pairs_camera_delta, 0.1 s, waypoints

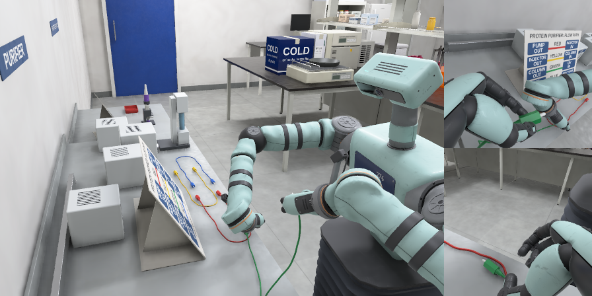R 80 252 1129, -28 50 82, 92 -9 38, 16, tips 14 19 90, 14 60 91, 5 37 62. L 162 120 780, 15 15 98, 96 -27 -10, 3, tips 14 -27 104, 14 -49 106, 5 -38 54. Base. Camera 1582, 1 -92 -39

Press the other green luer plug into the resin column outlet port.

R: position x=+0 y=+2 z=+5 rotation rx=+3.7 ry=+2.4 rz=-0.4 grip=+1 thumb thumb_x=+0 thumb_y=+0 thumb_z=+0 index index_x=+0 index_y=+0 index_z=+0 middle middle_x=+1 middle_y=+0 middle_z=+0 | L: position x=+9 y=-4 z=+0 rotation rx=-0.6 ry=+0.7 rz=-0.3 grip=-2 thumb thumb_x=+1 thumb_y=-5 thumb_z=-1 index index_x=+1 index_y=+6 index_z=-2 middle middle_x=+0 middle_y=+0 middle_z=+1 | base forward=+0 left=+0 turn_left=+0.0
